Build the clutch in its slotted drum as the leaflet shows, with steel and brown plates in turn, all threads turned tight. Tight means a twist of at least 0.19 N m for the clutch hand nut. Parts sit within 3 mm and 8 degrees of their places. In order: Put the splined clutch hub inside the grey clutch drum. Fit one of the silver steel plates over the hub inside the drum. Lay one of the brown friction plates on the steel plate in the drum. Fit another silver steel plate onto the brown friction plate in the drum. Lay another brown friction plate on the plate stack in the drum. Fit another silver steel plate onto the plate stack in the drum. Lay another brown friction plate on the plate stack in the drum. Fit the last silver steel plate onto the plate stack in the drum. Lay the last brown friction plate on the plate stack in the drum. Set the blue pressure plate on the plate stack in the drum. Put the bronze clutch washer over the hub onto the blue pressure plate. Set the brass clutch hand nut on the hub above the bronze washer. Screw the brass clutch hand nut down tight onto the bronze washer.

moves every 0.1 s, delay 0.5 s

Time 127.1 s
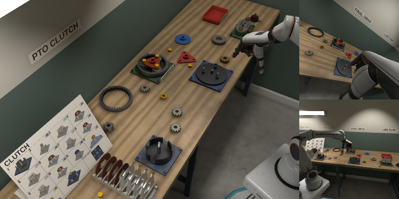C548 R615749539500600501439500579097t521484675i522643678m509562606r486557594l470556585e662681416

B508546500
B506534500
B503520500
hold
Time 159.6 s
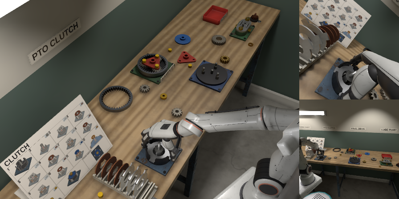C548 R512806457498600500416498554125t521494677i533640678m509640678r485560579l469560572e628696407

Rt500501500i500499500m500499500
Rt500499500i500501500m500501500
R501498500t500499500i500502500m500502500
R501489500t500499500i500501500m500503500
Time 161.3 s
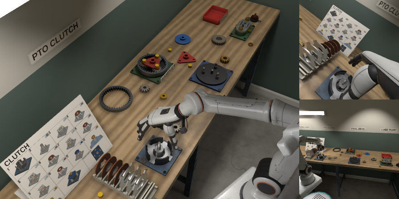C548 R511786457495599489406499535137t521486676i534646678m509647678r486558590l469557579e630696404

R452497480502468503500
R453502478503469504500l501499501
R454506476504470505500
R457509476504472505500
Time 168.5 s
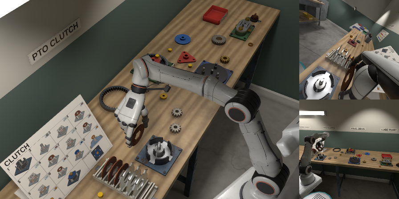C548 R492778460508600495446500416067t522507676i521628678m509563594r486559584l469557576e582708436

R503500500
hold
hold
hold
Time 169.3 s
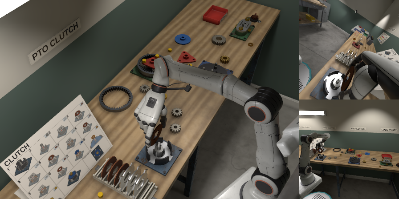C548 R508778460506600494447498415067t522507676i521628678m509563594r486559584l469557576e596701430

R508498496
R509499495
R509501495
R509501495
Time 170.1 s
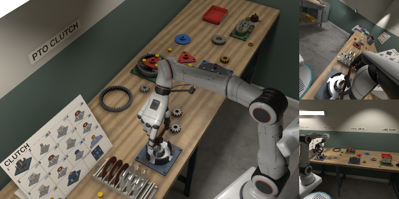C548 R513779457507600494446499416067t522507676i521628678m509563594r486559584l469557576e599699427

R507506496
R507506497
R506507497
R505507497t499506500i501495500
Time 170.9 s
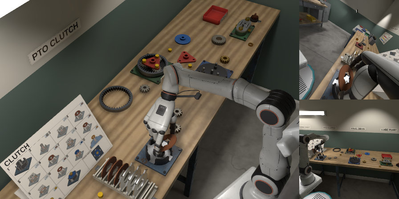C548 R519783453507600494446499416067t522507676i521628678m509563594r486559584l469557576e604698424

R502503500501500502500
R501499499502500504500
R500494500503500506500
R498492502504500507500
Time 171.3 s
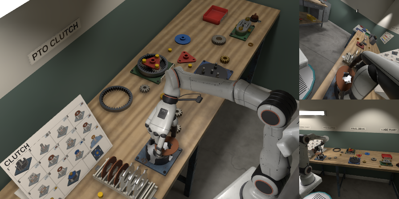C548 R520787452507600494446499416067t521507676i522628678m509563594r486559584l469557576e605697423

R492494506503500505500t501505500
R487498510
R485504511
R487510509
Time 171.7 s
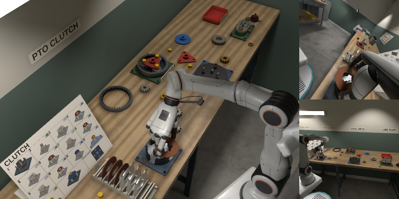C548 R520788452503600496446498416067t520507676i522628678m509563594r486559584l469557576e606697422

R492518505
R498523501
R502521500
R502514500
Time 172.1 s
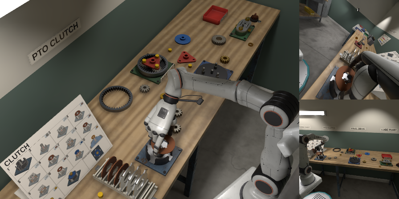C548 R515787455498600499446498416067t521507676i522628678m509563594r486559584l469557576e606697422

R501507500
R501502500
hold
hold
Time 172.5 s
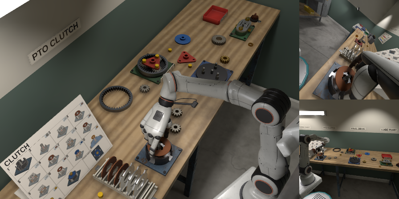C548 R512795457498600499446498416067t521507676i522628678m509563594r486559584l469557576e601699426

hold
R501501500499501499500t501505501i499495501
R501503500497503497500
R500502501
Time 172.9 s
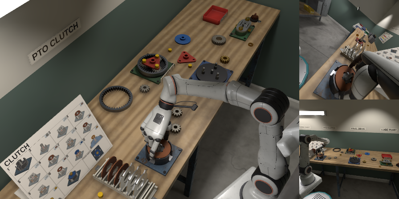C548 R512799457498600499446498416067t521507676i522628678m509563594r486559584l469557576e600699427

R500501501
hold
R501501499
R501501499
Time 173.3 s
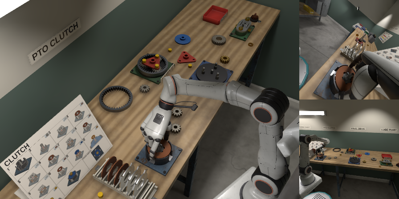C548 R512799457499600498445498416068t521507677i521628678m509563594r486559584l469557576e600699427

R501502500
R501503500
R501505500
R501506500
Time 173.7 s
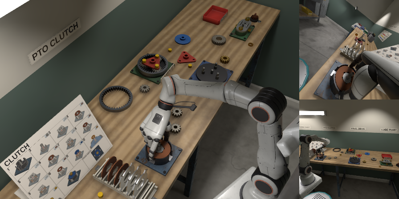C548 R512800458501600497444497417067t522507677i521628679m509563594r486559584l469557576e599700428

R502506500
R502505500
R501503499
R501501499
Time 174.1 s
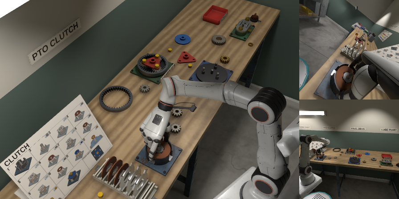C548 R512802458501600497444498417068t522507677i521628679m509563594r486559584l469557576e598700429

hold
hold
R501501500t500503500i500498500
Rt501500500i500499500
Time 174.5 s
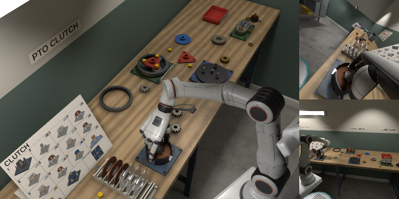C548 R512805458501600497444497417068t522507677i521628679m509563594r486559584l469557576e597700429

Rt500499500i500501500
Rt500498500i500502500
Rt500497500i500503500
Rt500496500i500503500
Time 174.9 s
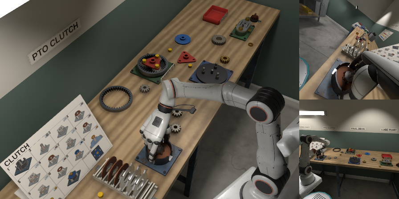C548 R512805457501600497444498417068t522507677i521628679m509563594r486559584l469557576e597700429

R502500500t499491500i500505500m500500503r500500503l500499502
Rt499489500m500501506r500499506l500498506
Rt499490499m500502508r500499507
Rt500494499m500500507r500498505l501499506
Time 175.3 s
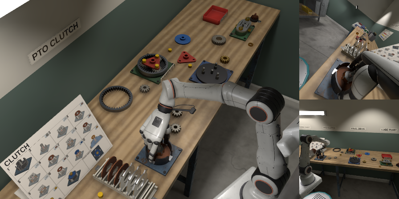C548 R512805457501600497444498417070t522506677i521630679m509563594r486559584l469557576e597700429

Rt501500500i500501500m500500508r500500503l501500502
Rt501503500m500499507r500500502l501500502
Rm500499508
Rt500503500m499498505
hold
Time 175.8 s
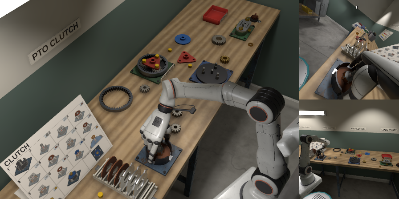C548 R512805458501600497444498417083t521495677i521635679m509564599r486558590l469556581e597700429

Rm500499502
Rm500499500
R501495499t500503501i501501500m500500496
R501484499t500507501i501497501m500500494r500500498l500501498
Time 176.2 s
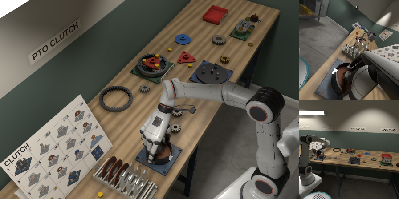C548 R512805458501600497444497417083t522496676i521636678m509563608r486557593l470555584e597700429

R501473500500504500500r500500496l501500496
R500466502499510499500m501499495r500500496l501501496
R499468503497519498500m501499495r500500496l501501496
R498475504495528496500i500499500m500500495r500500496l501501497
R497481504494533496500t500495500i500504499m500501503r500500505l500499505
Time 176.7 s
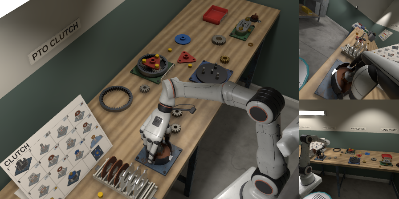C548 R512803457501600496444497417080t522498677i521636679m508561609r486557593l470555584e597700429

R496482503495535496500t500494499i500502498
R496482500496536497500i500502499
R495484497497535498500
R494487494499533500500
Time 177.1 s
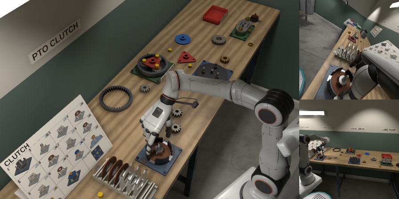C548 R511790458502600493427497431072t522503677i522633679m509561602r486558588l470557579e603698425

R494490492500530500500
R495491491501527500500
R495492491501524501500
R496494490501521501500
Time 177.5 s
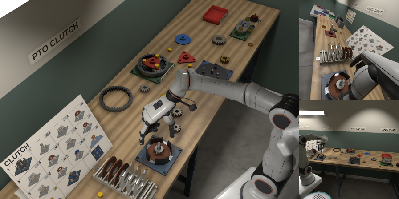C548 R509783459502599483402498478079t522498677i522635678m509562606r486557594l470555585e612696417

R497495490501520501500
R497495490500519501500
R498495489499519502500
R500497488499519502500
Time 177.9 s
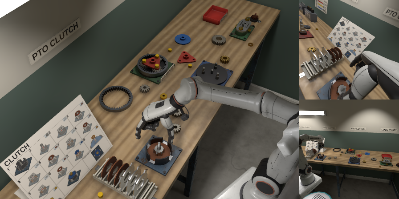C548 R506779455495598482402499522080t522497676i522635678m509562606r486557594l470555585e624695408

R500496487499519503500
R500497486498518503500
R501497485498518504500
R502498484498519504500
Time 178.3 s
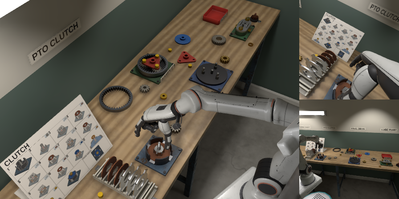C548 R504777451489598484413498550080t522497676i522635678m509562606r486557594l470555585e632696404

R503498483497519504500
R503499482497520505500
R503499479497522506500
R502499477497523506500
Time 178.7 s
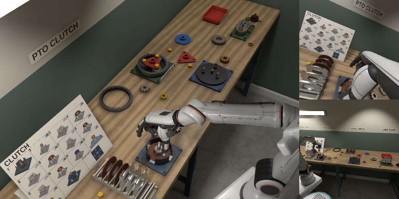C548 R503775445480597486431496572080t522497676i522635678m509562606r486557594l470555585e639698404

R502502474497525507500
R502504470498526509500
R503506466500528511500
R502509462503529513500
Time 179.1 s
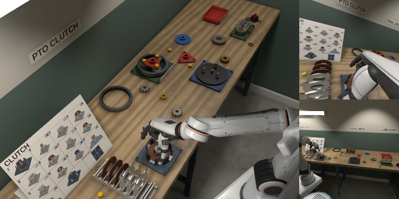C548 R504774437468594490456494589080t522497676i522635678m509562606r486557594l470555585e644699408

R501512460505528515500
R500515461507526514500
R500515465507524513500
R500513472506519511500
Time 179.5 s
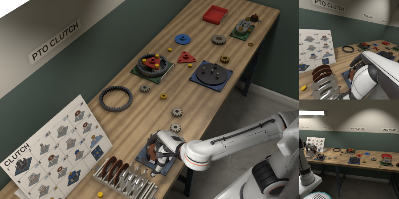C548 R504775426454589503493493600080t522497676i522635678m509562606r486557594l470555585e639697414

R501511479504514508500
R501507488502508504500
R501504496500504501500
R501501501499501500500
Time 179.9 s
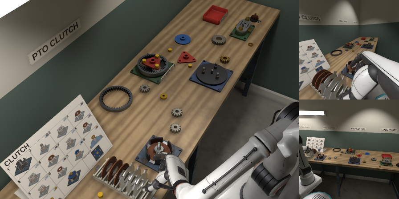C548 R503778411442575533535487593080t522497676i522635678m509562606r486557594l470555585e616695408

hold
R501500501
hold
hold
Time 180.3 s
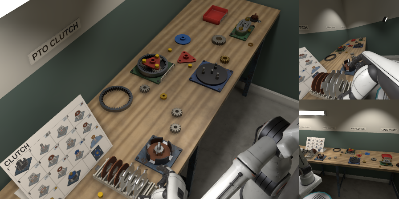C548 R502781404442566548553486584080t522497676i522635678m509562606r486557594l470555585e600699396

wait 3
R500500502
hold
R501500501
hold
hold
R494509505
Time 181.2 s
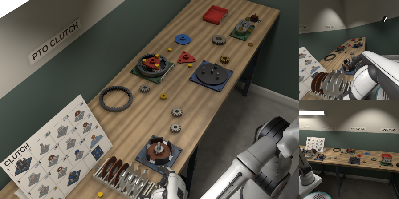C548 R502781404442566547553487584080t522497676i522635678m509562606r486557594l470555585e599699396

R487519510
R483525512
R483525512
R486520510
R491513507500499500500
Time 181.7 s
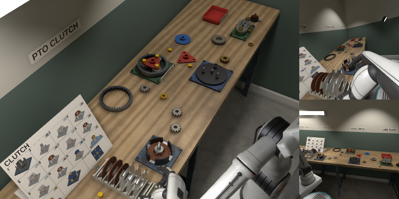C548 R502782404442566547553487584080t522497676i522635678m509562606r486557594l470555585e599699396

R496506504
R499502501
hold
hold
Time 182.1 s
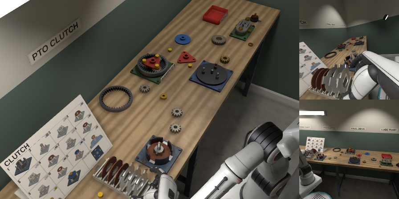C548 R495793409442566548554487583080t522497676i522635678m509562606r486557594l470555585e592701393

hold
Rt500507500i500496500
hold
Ri500496500
R502499501t500506500i500496500
Rt500506500i500496500
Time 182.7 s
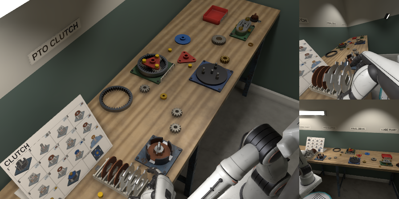C548 R493795410442566547553487584080t522497676i522635678m509562606r486557594l470555585e589703393

R501500500t500501500i500496500
Ri499496500
Rt499503500i499499500
R501499501t499508500i500496500m500500498r500500498l500500498
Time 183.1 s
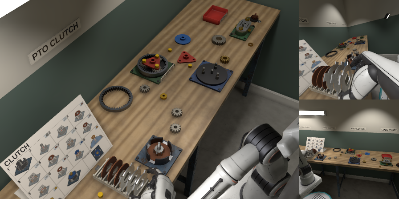C548 R493795410442566547553487584071t522504676i522631678m509562606r486557594l470555585e589703393

Rt500512501i501493501m500499495r500500496l501500496
Ri501492501r500500496l501501496
R501498501t500512500i500491500m500500495r500500496l502501496
R501491501t500511500i500491500m500500495r500500496l501501496
R501482502r500500496
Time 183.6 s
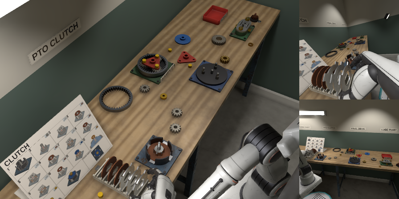C548 R493795410442566547553487584068t522505676i521627678m509562606r486557594l470555585e589703393

R504472508498500499500m500500496r500501496l500501497
R509467517496501498500m500500496r500501496l500501497
R517474531492501496500
R523485543488501493500t502510500m500500496r499501496l500501497
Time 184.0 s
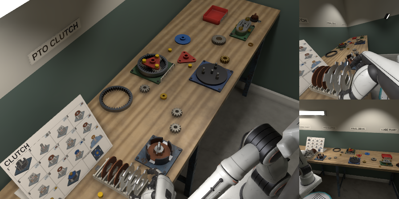C548 R493795410442566547553487584066t521507677i521627678m509561600r486557589l470556580e589703393

R524491550486502489500
R521493550485502484500m500501497r499501497l500501498
R513495545484502479500
R506497540484502476500m500502498r500502499l500501499
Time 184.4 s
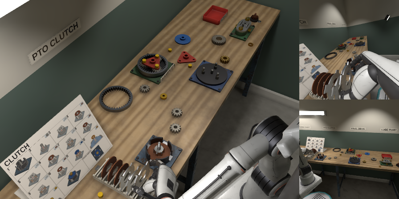C548 R496784415444570544553489584065t521508677i521627678m509561594r486558584l470558576e596699398

R501500536485501474500
R500502534485500474500
R499503532485500476500
R500504530487500478500
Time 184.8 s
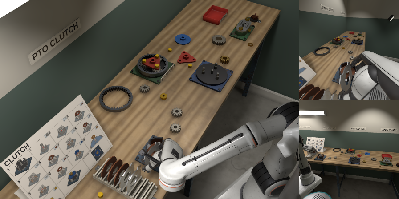C548 R507781435460588527553498585066t522508677i521627678m509562591r486559580l469559573e612696409

R503507524492500486500
R505509517497500493500
R506506509t499510500r499501499
hold
